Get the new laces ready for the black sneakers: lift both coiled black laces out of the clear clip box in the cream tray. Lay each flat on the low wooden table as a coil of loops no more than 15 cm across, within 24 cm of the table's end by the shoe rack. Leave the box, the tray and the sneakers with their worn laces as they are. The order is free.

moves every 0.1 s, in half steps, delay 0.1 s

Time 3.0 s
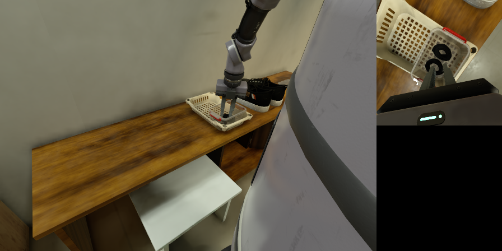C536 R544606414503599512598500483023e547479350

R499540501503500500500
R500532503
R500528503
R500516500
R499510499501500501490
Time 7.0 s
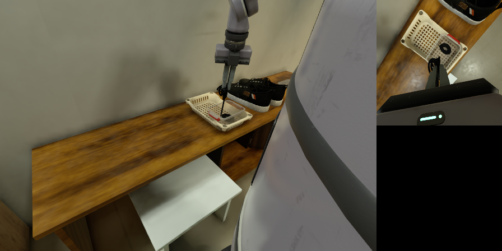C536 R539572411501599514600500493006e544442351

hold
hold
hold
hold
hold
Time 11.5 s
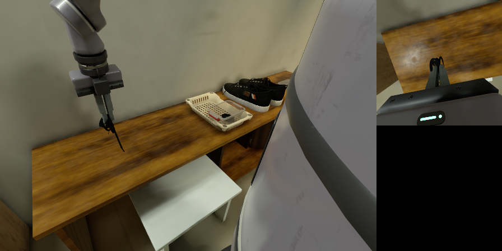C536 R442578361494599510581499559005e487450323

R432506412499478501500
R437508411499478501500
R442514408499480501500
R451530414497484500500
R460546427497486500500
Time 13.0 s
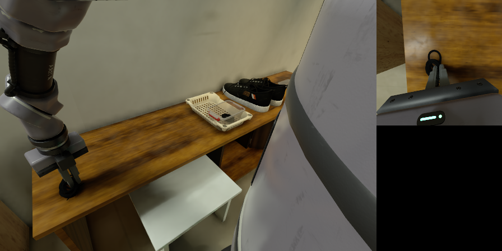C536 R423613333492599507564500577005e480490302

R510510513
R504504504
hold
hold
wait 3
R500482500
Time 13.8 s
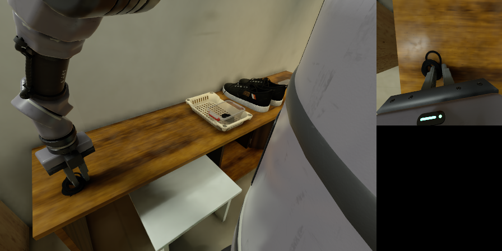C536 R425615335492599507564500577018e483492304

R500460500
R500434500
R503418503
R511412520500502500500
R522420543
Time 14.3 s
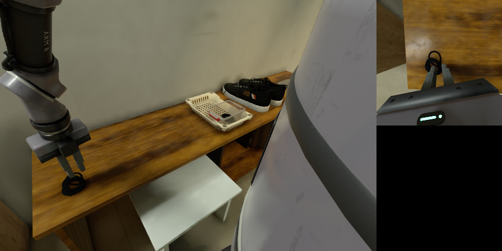C536 R425602335491599507564500577018e478473306

R534446567501504501500
R545472584501506504500
R552486592501506504500
R556490590503506503500
R561492589503506503500
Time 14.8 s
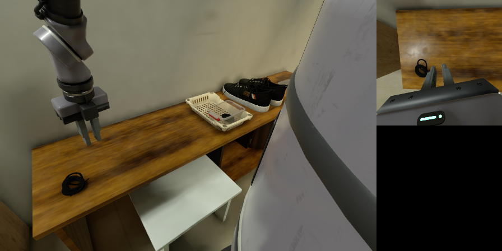C536 R435589354487599508567502575018e484459319

R563494586504506504503
R566494583504506504500
R571494579504506504500
R575494578504506504500
R576494576506506503500
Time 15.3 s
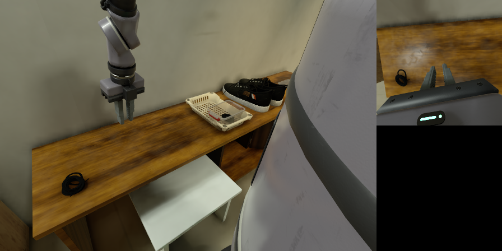C536 R453587377483598512570503571021e496457332

R578494572506504503500
R582494568506506503500
R585494565506506503500
R587494561506506503500
R589492555506506503500
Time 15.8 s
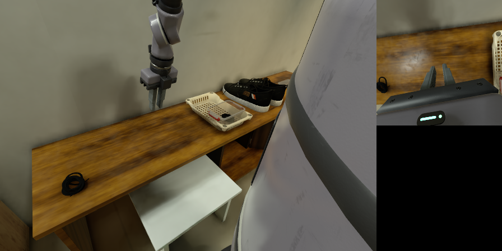C536 R476585397480597517574503568021e512456343

R592492553506506503500
R594494551506506503500
R595496547506506503500
R598494541504506501500
R598494539506506500500
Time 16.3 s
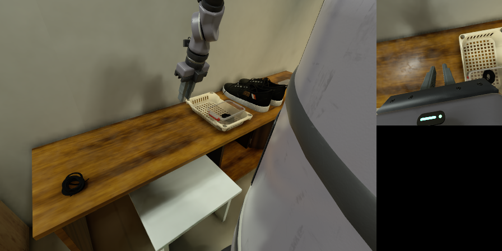C536 R501583412478595522577503564021e530455350

R600496534507506502500
R601498530507506502503
R600502526506504500500
R594510523506504500500
R586528517504506501500
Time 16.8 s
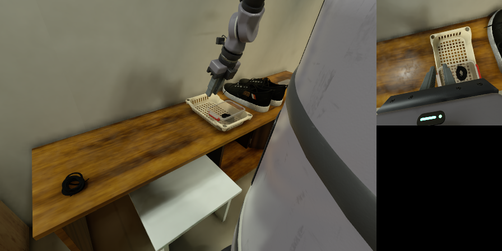C536 R529582421477593528580501560024e548456353

R573540513504506501500
R545544507
R518540505
R503524503
hold
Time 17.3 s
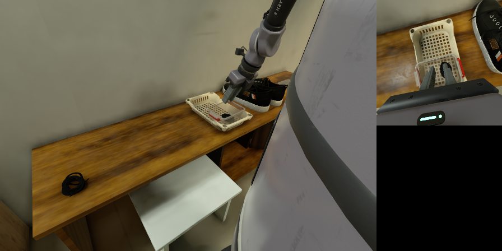C536 R545592424477592531582501558024e558467353

R499500499501500499500
hold
hold
R499520501501500501500
R499542501506500503500
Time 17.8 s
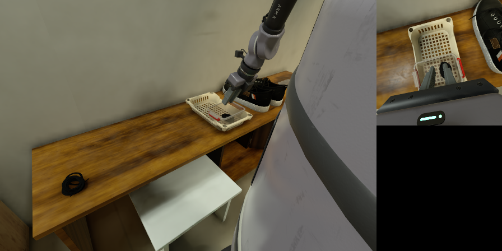C536 R545593424478592532582500558024e558468352

R500560503508500506500
R501566501508500506500
R501560501507500504500
R500546503506500503500
R500536503
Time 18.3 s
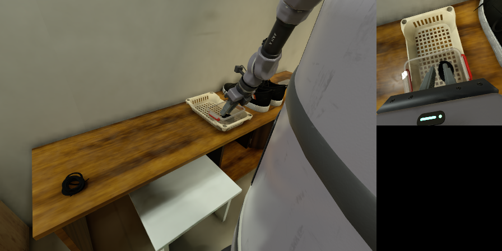C536 R545608424474590536582501558024e559485349

R500530500
R500518500
hold
R500508500500502500476
hold
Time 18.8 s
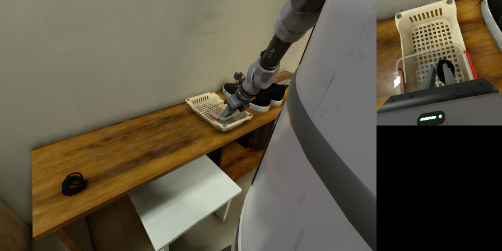C536 R545613424473589538581500558024e559493345

R499508499
hold
hold
hold
hold
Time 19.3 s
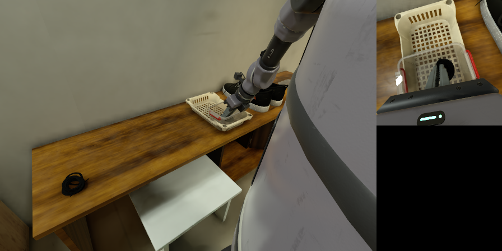C536 R545613424474589538582500557006e559493345

hold
hold
hold
R499488499497500497500
R497462497494500497500
R499430499492500494500
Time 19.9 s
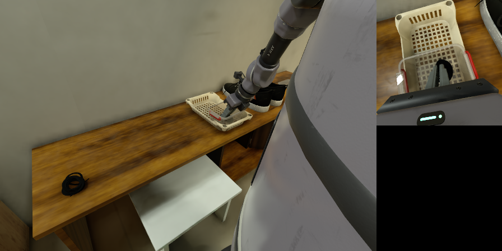C536 R545611424474589537582500557006e559491346

R499406499487498493500
R494396494486496491500
R490394490486494491500
R480398488486490491500
R476406487486488491500
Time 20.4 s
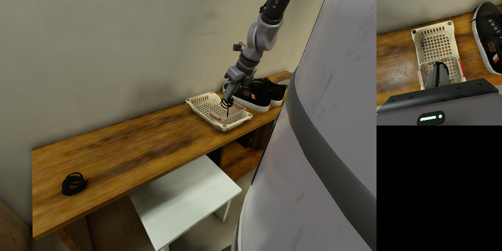C536 R543585423480594529580499560006e556463353

R479428487489488494500
R483450488493490496500
R492474494
hold
R499500501
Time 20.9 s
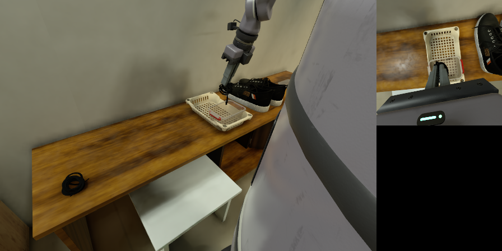C536 R539571421482596521575500566006e552447352

hold
hold
hold
hold
hold
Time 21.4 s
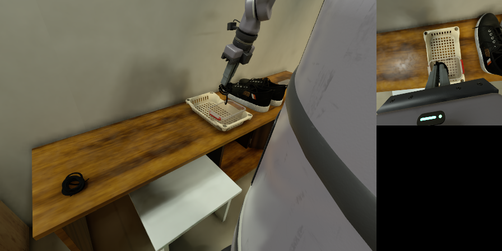C536 R539571421482596521575500566006e552447352

hold
hold
hold
hold
hold
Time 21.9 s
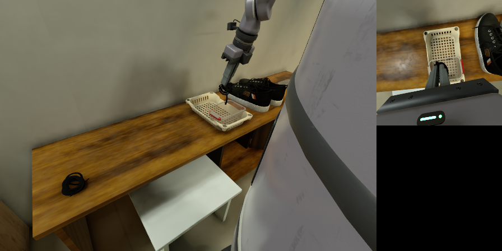C536 R539571421482596521575500566006e552447352

hold
hold
hold
hold
R480502500499498499500
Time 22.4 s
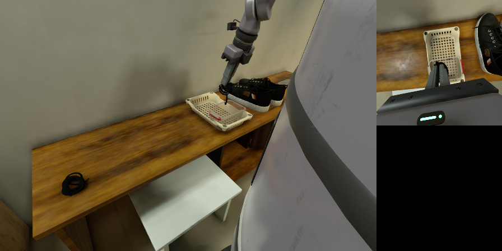C536 R539571421482596521575500566006e552447352

R455504499499496499500
R428506497500494500500
R408506494501492501500
R398506490501490501500
R396506487500490500500
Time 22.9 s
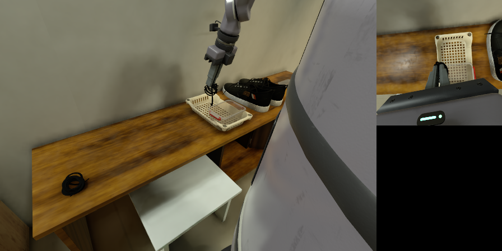C536 R521572420481596520572499569006e543449352

R394508482499490501500
R394508480500490503500
R397508474501490501500
R397506471500492500500
R397508466500492500500
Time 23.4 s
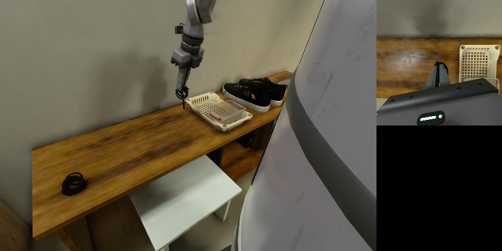C536 R493574414480596518566499575006e526452349

R400508463500490503500
R402506459500490503500
R402506456500490500500
R403508451500490500500
R406508449500490503500
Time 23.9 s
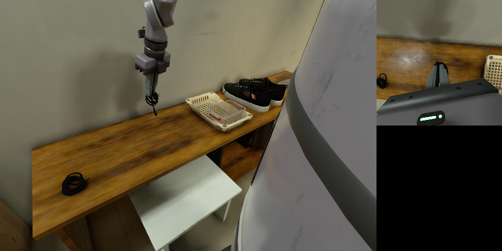C536 R465577403479596516559499581006e510456342

R409508446500490503500
R411506442501490501500
R413506439500490500500
R416508436499490501500
R421516435500490503500
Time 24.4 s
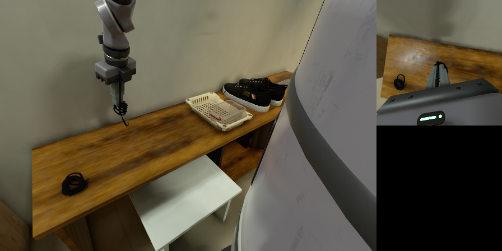C536 R440579387478596514552499585006e497461333

R426522435503492506500
R439538439504494510500
R450552448505494511500
R467566463507494516500
R483574477510498519500
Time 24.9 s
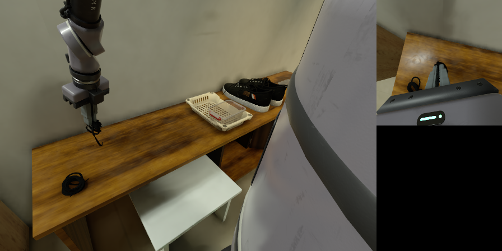C536 R423589371471594516547500588006e488469323

R493574484508500517500
R493570484507500513500
R490560481505500509500
R486548480
R486538477
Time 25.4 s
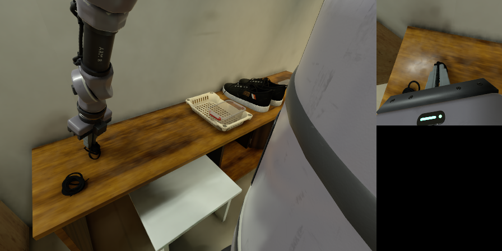C536 R420607365461590521547500588006e489485318

R486530477
R485524476
R486518477501498501512
R493508487
hold
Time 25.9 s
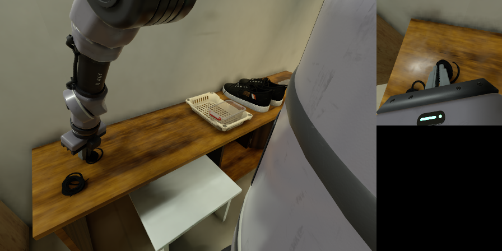C536 R417614359460589521547500588006e489496312

hold
hold
hold
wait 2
R501482499
R504458496499500499519
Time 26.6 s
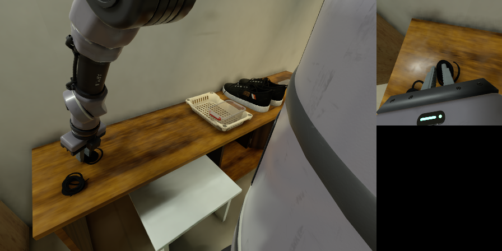C536 R416613358460589521546500589018e489496312

R509430495496500496500
R513410493495500491540
R519402488490500484540
R524406482489500477540
R524426488489500477540
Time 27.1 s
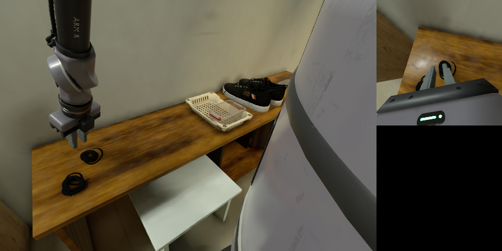C536 R419594357465592518546500589033e483468316

R519450493492500483540
R509474497495500491540
R503492497497500494540
R500500500499502496527
hold
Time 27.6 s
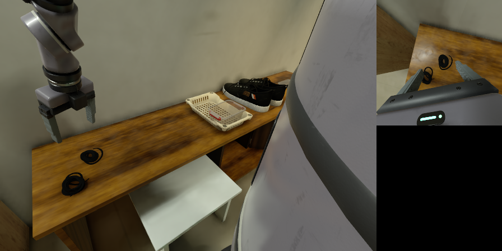C536 R422582355475596513546500589102e482456316

R500498500500500500500
hold
hold
hold
hold
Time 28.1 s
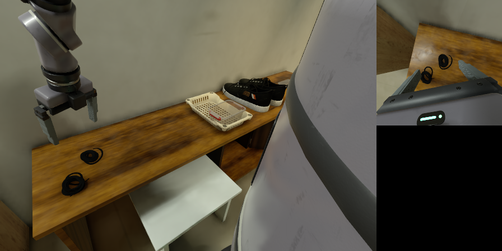C536 R422582354476596513547500588110e482456316

hold
hold
hold
hold
hold
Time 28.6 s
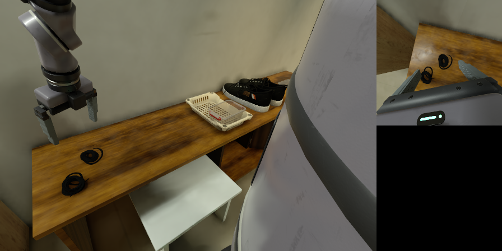C536 R422582355476596513547500588110e482456316

done
